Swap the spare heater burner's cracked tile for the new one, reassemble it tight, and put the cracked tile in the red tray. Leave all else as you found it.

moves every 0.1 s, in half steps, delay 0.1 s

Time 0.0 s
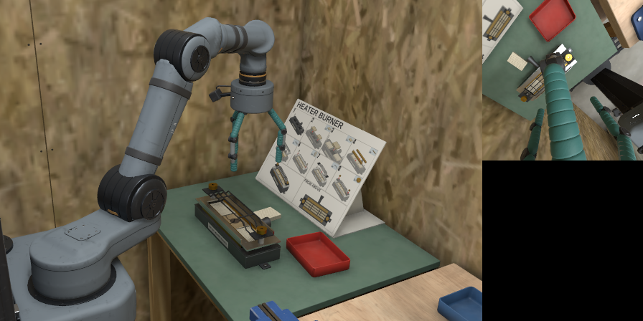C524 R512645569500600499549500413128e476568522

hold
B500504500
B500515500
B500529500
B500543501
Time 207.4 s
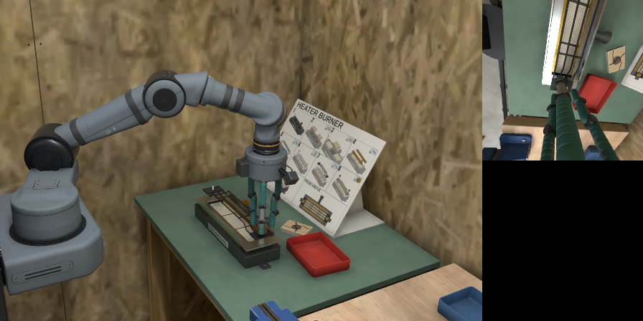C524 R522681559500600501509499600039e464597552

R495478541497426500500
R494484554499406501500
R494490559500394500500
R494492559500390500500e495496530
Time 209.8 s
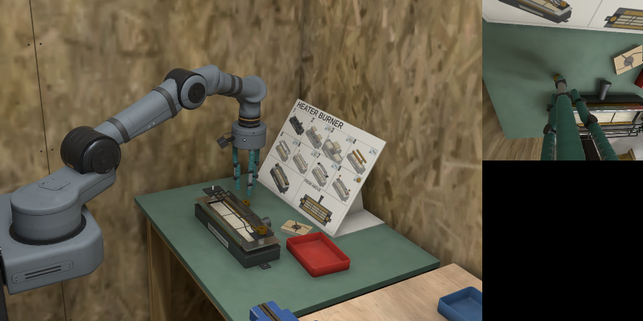C524 R512695630500600499598500481039e471605590

R500534508503488500500
R501514501501498499500
hold
hold
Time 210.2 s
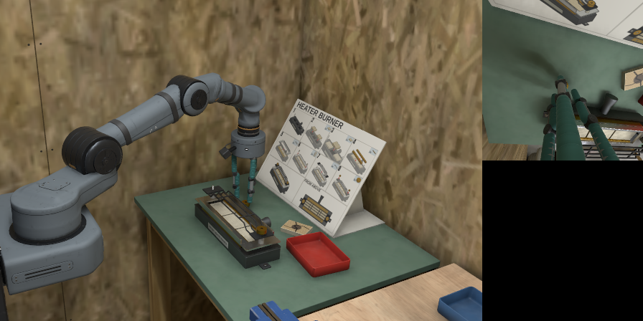C524 R512700632500600500600500491039e472610592

hold
hold
R500510500
R500520500
R501526501
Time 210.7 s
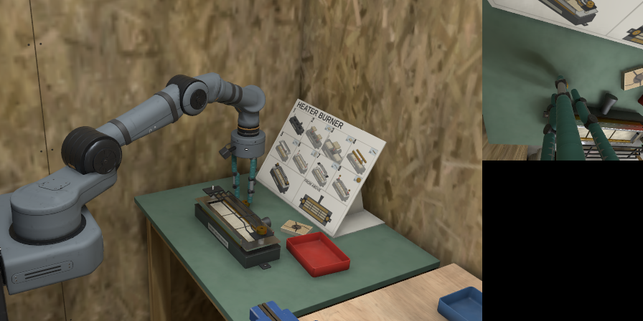C524 R512701632500600500600500491039e472610592

R501526501500500500477
R500520500
R500510500
R500504500
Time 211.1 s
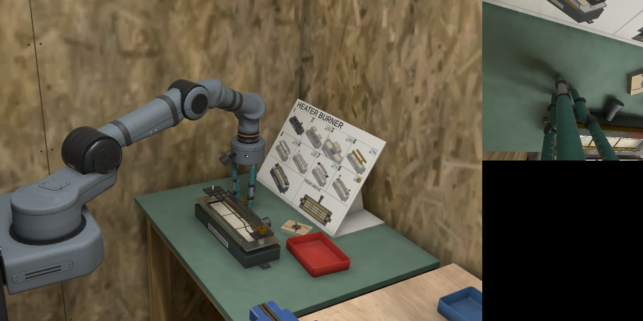C524 R512706632500600500600500491034e472613592

hold
hold
hold
hold
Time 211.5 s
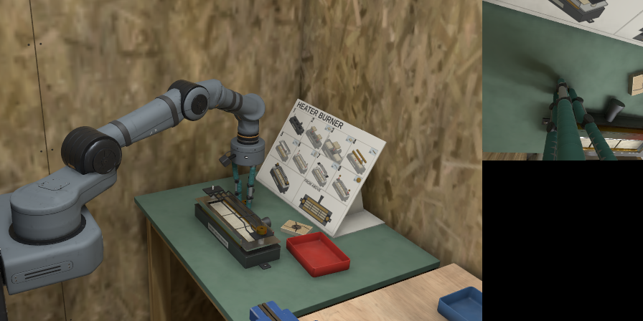C524 R512706632500600500600500491025e473614592

hold
hold
R500480500
R496458499
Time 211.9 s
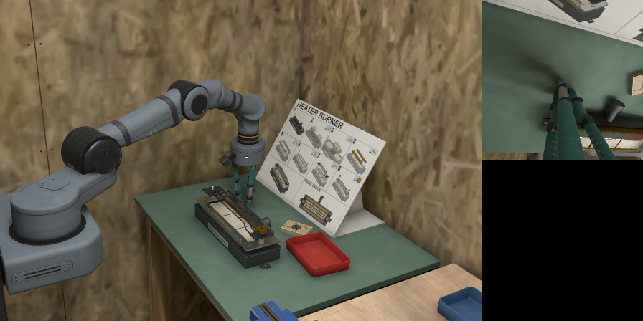C524 R512706632500600500600500491024e473614592

R486432491
R473416484e469432485
R456412475e454422481
R442422467e444420477
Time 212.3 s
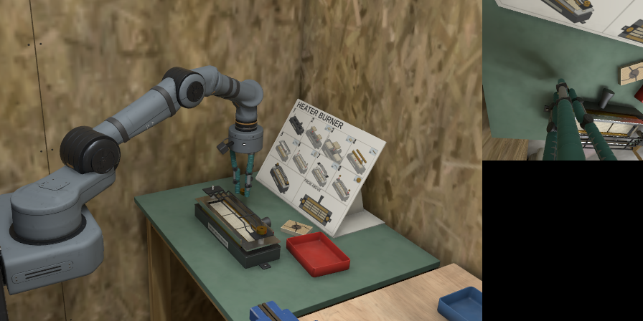C524 R510693631501600501600499491024e469603590

R431434461e437418472
R427446457e435426471
R431466458e441444474
R441486465e451464481
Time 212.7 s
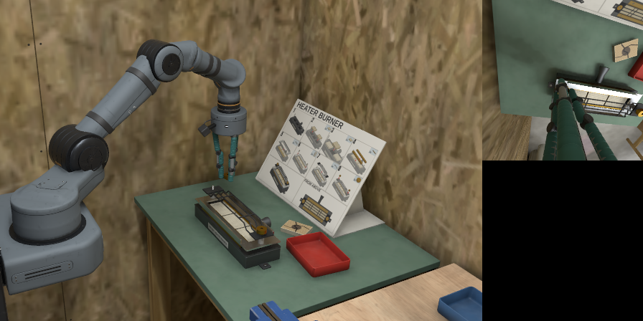C524 R497679623501600501600499491024e455585584

R462508478
R482520490
R494518497
R500510500
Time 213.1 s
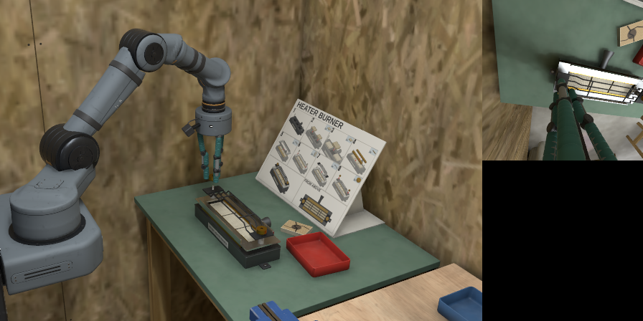C524 R488679618500600500600500491024e448580581

hold
hold
hold
hold
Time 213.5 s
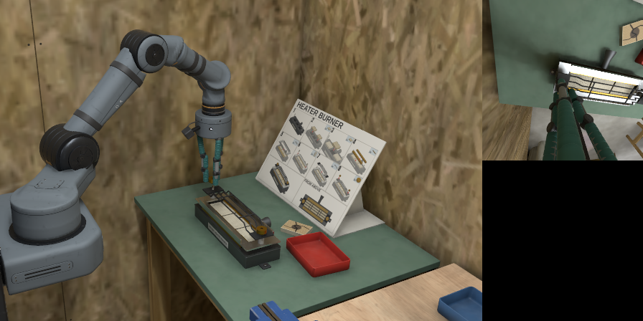C524 R488680618500600500600500491024e448581581

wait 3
R500502500
R500504500
R500506500
R500508500
R500510500
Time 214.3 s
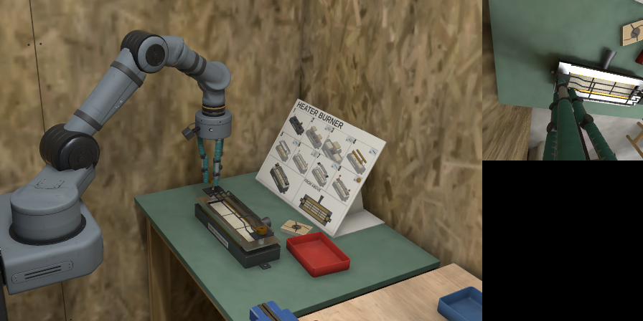C524 R488681618500600500600500491024e448581581

R500512500
R500514500
R500514500
hold
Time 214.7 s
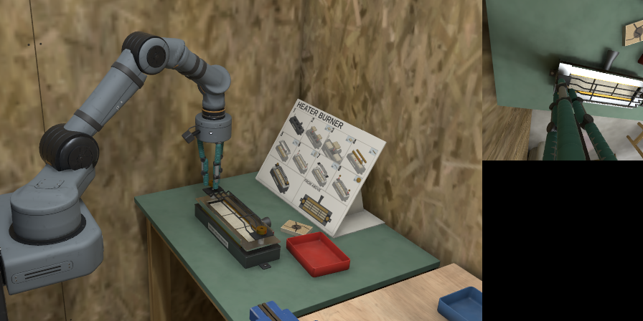C524 R488684618500600500600500491024e449582582

hold
R499500499
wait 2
R500500500501544501500
R500500500501590501500
